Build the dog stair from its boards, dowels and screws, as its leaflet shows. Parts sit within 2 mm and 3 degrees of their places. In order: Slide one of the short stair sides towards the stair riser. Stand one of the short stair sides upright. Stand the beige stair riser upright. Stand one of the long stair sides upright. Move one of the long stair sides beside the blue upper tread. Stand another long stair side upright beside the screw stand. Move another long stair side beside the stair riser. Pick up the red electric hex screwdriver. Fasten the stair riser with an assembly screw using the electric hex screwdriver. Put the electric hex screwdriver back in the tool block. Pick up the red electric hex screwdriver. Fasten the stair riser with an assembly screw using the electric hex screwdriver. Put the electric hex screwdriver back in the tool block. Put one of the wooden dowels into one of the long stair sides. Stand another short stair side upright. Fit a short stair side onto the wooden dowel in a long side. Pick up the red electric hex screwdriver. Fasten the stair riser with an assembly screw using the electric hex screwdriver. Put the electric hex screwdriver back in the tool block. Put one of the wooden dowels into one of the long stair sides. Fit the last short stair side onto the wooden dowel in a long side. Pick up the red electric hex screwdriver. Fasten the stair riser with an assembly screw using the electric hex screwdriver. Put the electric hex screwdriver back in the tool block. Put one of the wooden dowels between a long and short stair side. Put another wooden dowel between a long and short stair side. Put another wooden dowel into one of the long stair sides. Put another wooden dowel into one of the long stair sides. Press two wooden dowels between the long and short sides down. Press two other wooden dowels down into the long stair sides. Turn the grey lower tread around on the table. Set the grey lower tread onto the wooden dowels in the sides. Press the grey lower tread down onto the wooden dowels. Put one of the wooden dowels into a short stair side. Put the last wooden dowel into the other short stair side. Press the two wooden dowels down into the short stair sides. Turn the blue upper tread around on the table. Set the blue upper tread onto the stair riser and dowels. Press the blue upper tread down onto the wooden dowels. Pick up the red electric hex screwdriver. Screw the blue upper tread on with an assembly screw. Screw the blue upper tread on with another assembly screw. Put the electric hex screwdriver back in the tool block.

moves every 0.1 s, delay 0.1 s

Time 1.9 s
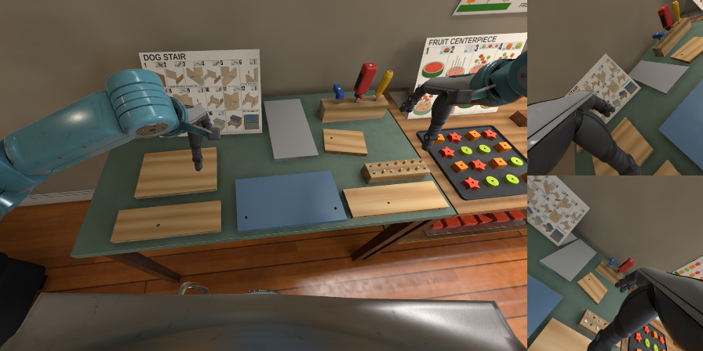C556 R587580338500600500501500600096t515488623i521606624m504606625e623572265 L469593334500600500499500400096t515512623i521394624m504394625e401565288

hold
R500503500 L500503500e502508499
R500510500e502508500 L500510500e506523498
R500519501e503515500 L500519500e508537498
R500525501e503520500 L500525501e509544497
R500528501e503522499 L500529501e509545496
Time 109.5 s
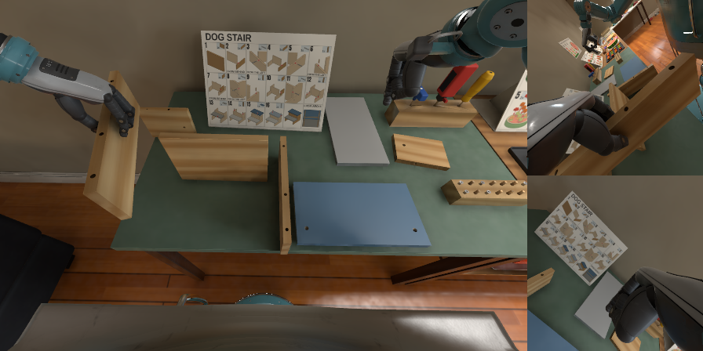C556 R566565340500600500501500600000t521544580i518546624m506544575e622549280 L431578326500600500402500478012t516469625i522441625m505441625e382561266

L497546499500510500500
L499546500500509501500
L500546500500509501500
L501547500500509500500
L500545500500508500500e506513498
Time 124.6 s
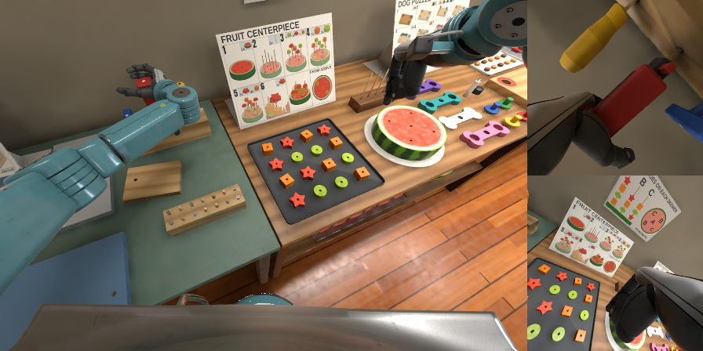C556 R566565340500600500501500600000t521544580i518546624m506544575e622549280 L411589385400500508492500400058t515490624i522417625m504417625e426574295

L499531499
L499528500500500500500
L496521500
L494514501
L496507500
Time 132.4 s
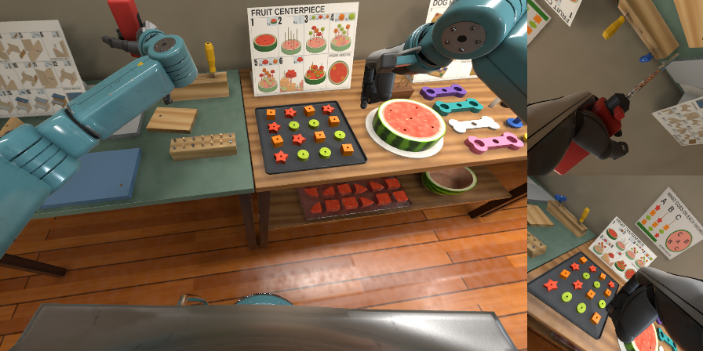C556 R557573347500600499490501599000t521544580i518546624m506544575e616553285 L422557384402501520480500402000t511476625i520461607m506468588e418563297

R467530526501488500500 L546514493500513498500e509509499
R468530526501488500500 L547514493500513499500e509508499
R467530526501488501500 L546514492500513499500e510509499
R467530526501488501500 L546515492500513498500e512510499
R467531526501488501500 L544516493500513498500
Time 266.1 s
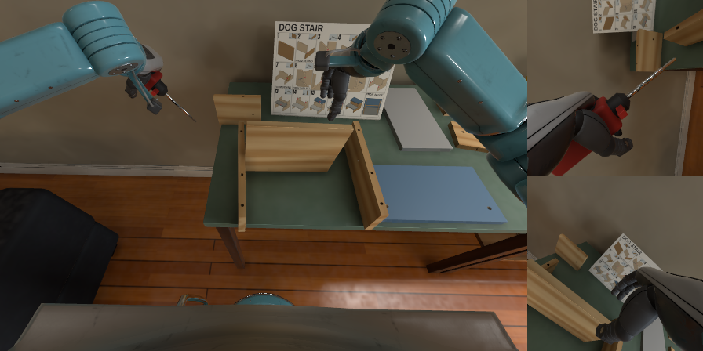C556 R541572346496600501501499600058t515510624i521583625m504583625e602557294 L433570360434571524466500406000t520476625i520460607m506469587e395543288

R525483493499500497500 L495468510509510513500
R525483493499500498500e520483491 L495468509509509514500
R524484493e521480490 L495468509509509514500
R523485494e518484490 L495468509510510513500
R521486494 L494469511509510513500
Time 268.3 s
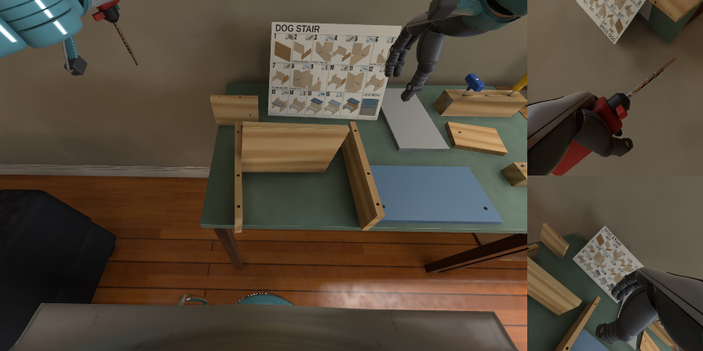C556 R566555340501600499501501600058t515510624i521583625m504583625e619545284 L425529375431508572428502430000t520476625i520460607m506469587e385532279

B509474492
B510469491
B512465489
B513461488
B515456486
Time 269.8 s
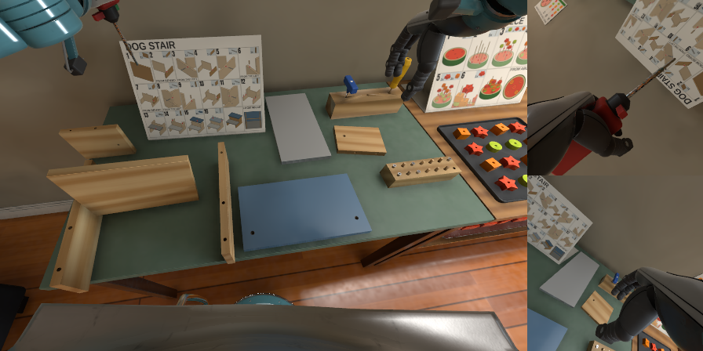C556 R566555340501600499501501600058t515510624i521583625m504583625e615545283 L425529375431508572428502430000t520476625i520460607m506469587e382532277

B523430478
B523430479
B523430479
B522431479
B522432479
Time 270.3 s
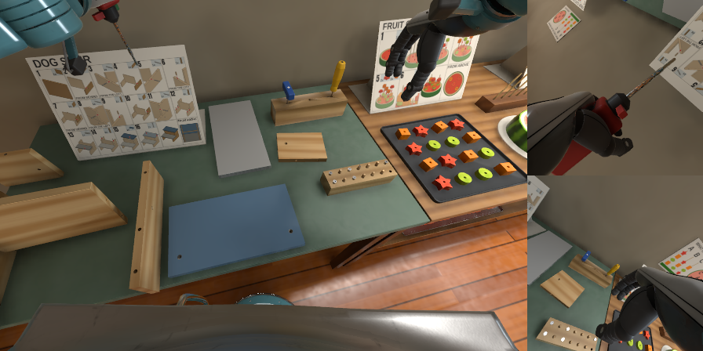C556 R566555340500600499501501600058t515510624i521583625m504583625e619545283 L425529375431508571428502430000t520476625i520460607m506469587e386532279

B522433479
B521434479
B521437480
B520439481
B519442482
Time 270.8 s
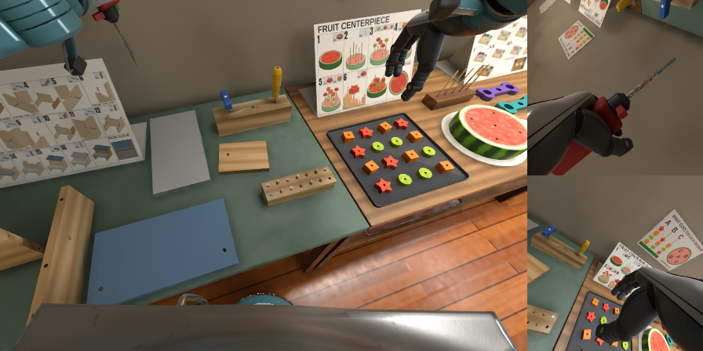C556 R566555340500600499501501600058t515510624i521583625m504583625e615545283 L425529375431508571428502430000t520476625i520460607m506469587e382532277

B518445483
B517449484
B516452486
B515456487
B513460488
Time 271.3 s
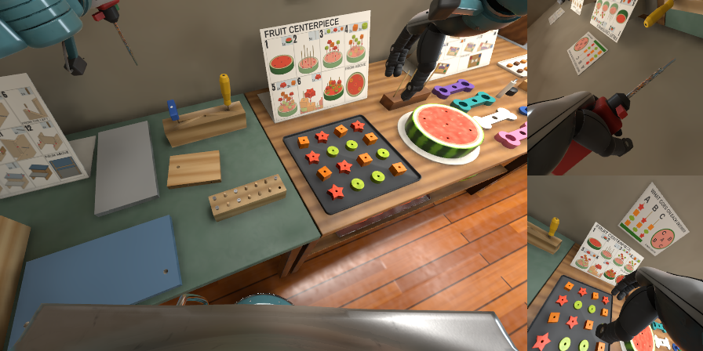C556 R566555340500600499501501600058t515510624i521583625m504583625e616545283 L425529375430508571428502430000t520476625i520460607m506469587e383532278

B512465489
B511469490
B509474492
B507479494
B505484495
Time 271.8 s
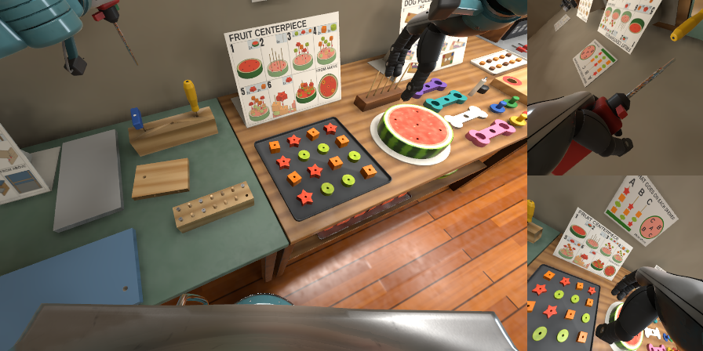C556 R566555340500600499501501600058t515510624i521583625m504583625e618545283 L425529375430508571428502430000t520476625i520460607m506469587e384532279

B504489496
B502494498
hold
hold
hold
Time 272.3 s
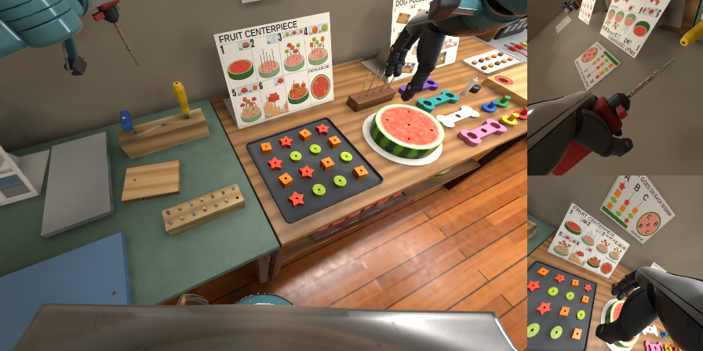C556 R566555340500600499501501600058t515510624i521583625m504583625e619545284 L425529375431508571428502430000t520476625i520460607m506469587e386532279

hold
hold
L496508504499493500500
L490517508499486500500
L488522509500482500500
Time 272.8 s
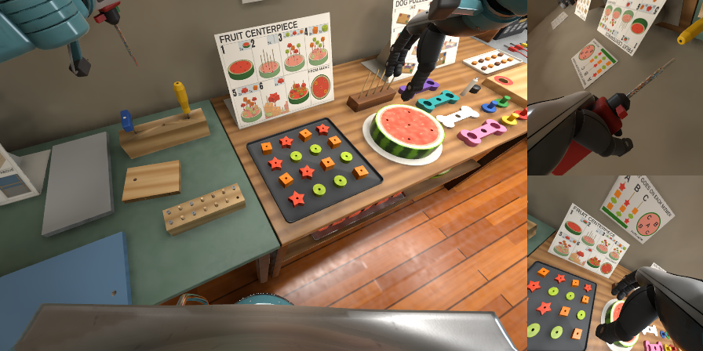C556 R566555340501600499501501600058t515510624i521583625m504583625e619545284 L423532377424508565435502424000t520476625i520460607m506469587e388534283

L488522509500481500500
L487522509500481499500
L487522509500482499500
L487522510499482500500
L488522511499482500500
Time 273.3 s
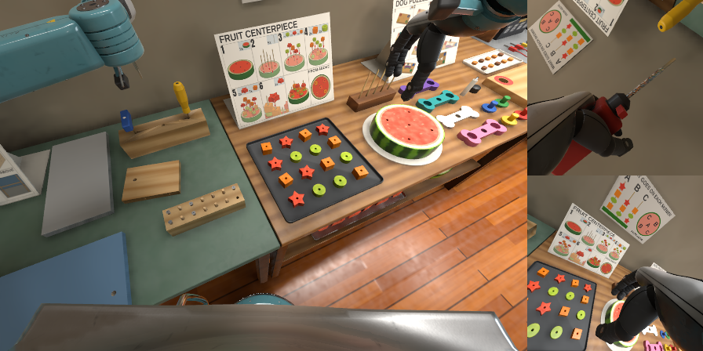C556 R566555340501600499501501600058t515510624i521583625m504583625e619545284 L415544380407508536464502407000t520476625i520460607m506469587e398539292

L488525509500482500500
L488530509500482500500e526511515
L488539509499485499500e526514514
L491545506500488499500e523519509
L495549503e516524504
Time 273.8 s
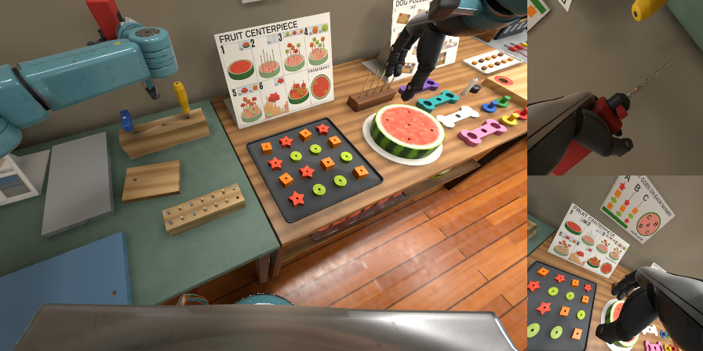C556 R566555340501600499501501600058t515510624i521583625m504583625e619545284 L409559384401508510490502400000t520476625i520460607m506469587e409544298

L499547501500498500500e512523501
L500542500e509519500
L501535500
L501527499
L501520499
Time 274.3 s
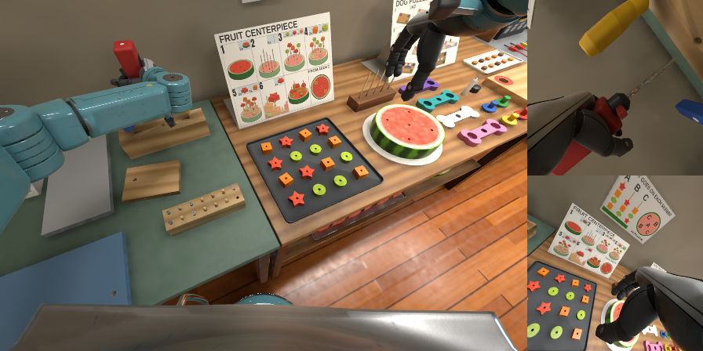C556 R566555340501600499501501600058t515510624i521583625m504583625e619545284 L409582384400507506494502400000t520476625i520460607m506469587e417556299

L500511500
hold
hold
hold
L498502499500500498500
L498505500
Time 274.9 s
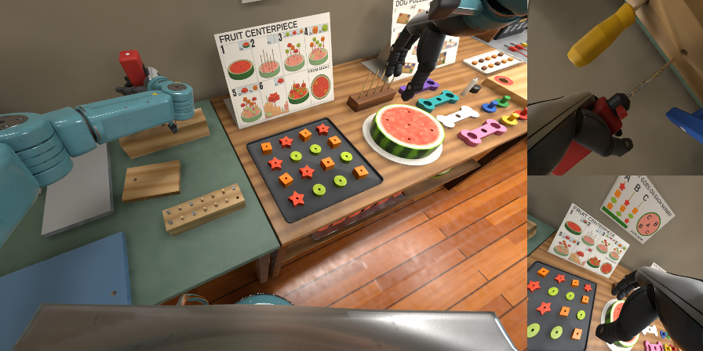C556 R566555340500600499501501600058t515510624i521583625m504583625e619545284 L409585384400507506494502400000t520476625i520460607m506469587e418558299

L499506500
L500505500500501499500
L500503500
hold
hold
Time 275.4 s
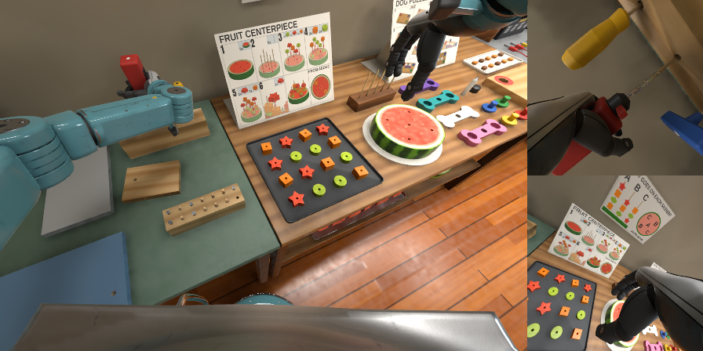C556 R566555340500600499501501600058t515510624i521583625m504583625e619545284 L408588384401509507493502400000t520476625i520460607m506469587e418559299

L500499500
hold
L500500500
L500503500
L500505500
L500505500
L500505500
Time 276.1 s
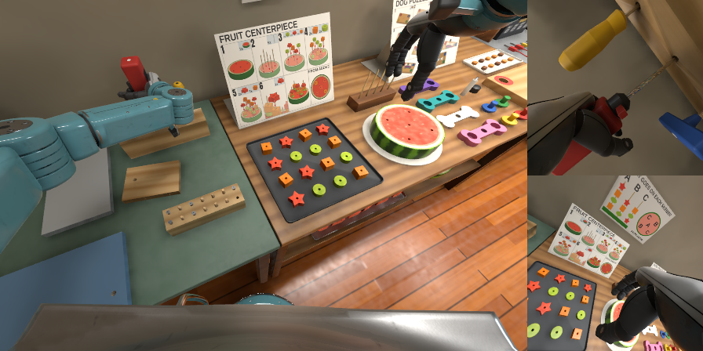C556 R566555340500600499501501600058t515510624i521583625m504583625e619545284 L408589384401509507493502400000t520476625i520460607m506469587e418560299

L500506499
L500499500
hold
hold
hold
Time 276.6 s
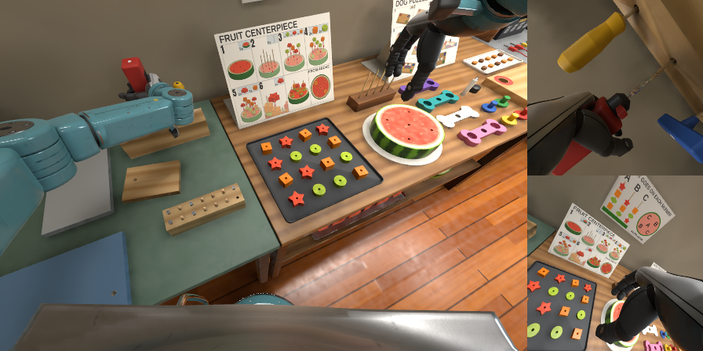C556 R566555340501600499501501600058t515510624i521583625m504583625e619545283 L408590384401509507493502400000t520476625i520460607m506469587e418560299

hold
L500500500
hold
L500497499
L500494499
L499493501
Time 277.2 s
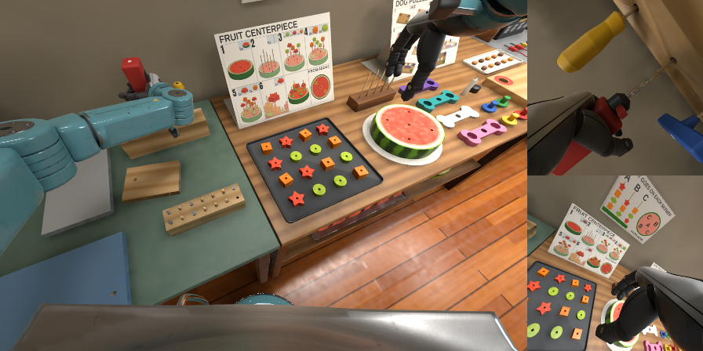C556 R566555340500600499501501600058t515510624i521583625m504583625e619545284 L408590384401509507493502400000t520476625i520460607m506469587e418560299

L499496502
L499498502
hold
hold
hold
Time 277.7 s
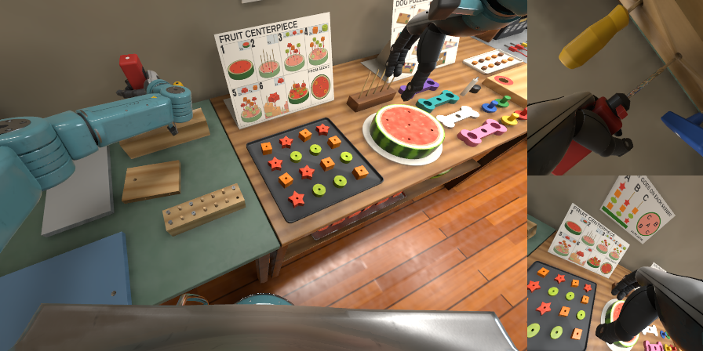C556 R566555340500600499501501600058t515510624i521583625m504583625e619545284 L407588385401509507493502400000t520476625i520460607m506469587e418559299

L501500500
L501503500
L500505500
L500505500
L500507500
L500499500
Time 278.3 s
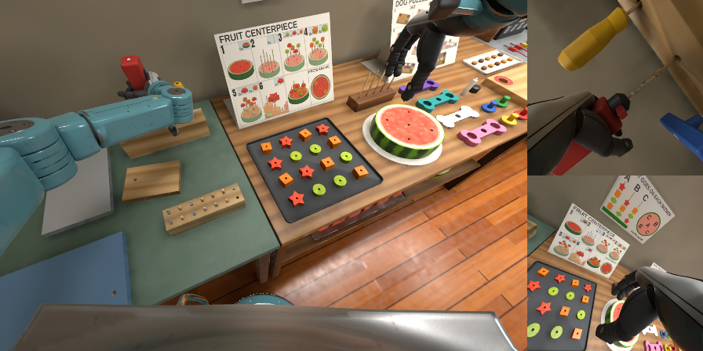C556 R566555340500600499501501600058t515510624i521583625m504583625e619545284 L408589385401509507493503400000t519476625i520460607m506469587e419560299

hold
hold
hold
hold
L500500500
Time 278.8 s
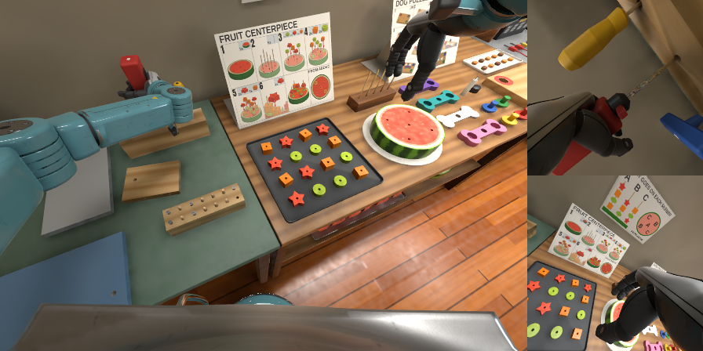C556 R566555340500600499501501600058t515510624i521583625m504583625e619545284 L408589385401509507493502400000t520476625i520460607m506469587e418560299

L499499500
L500497500
L500496499
L502497496
L502498495
hold
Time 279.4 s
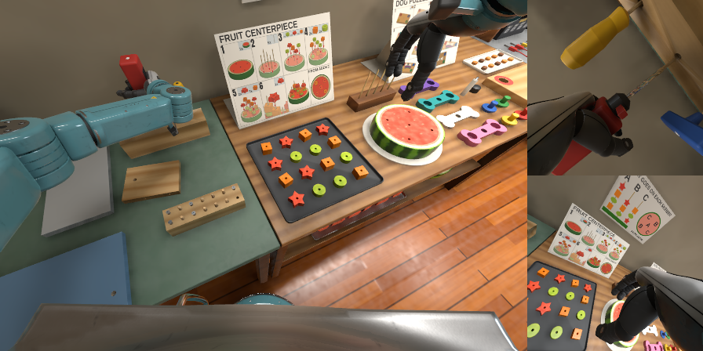C556 R566555340500600499501501600058t515510624i521583625m504583625e619545284 L408588384401509507493502400000t520476625i520460607m506469587e417559299

L500499499
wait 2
L500501499
L500503500
L500505500
L501505500
